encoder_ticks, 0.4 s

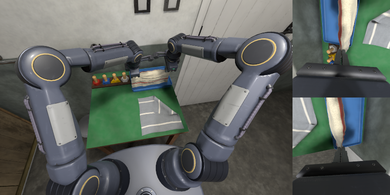R joints 10 32 19 88 -40 51 -66, 572 -219 171, 29 1 -96, 96 1 29, 2. L joints -20 48 17 80 -51 57 -31, 567 -21 170, 35 1 -94, -94 -2 -35, 2. Torso joints 498. Base. Camera 43 -12 700, 55 -8 -83, -15 -99 0
2157,2416,2265,3053,1595,2634,1302,2,1819,2592,2246,2957,1472,2694,1695,2,498,0,0,2048

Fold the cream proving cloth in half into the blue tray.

2152,2551,2260,2828,1583,2646,1224,5,1812,2719,2222,2736,1438,2687,1623,3,498,0,0,2048
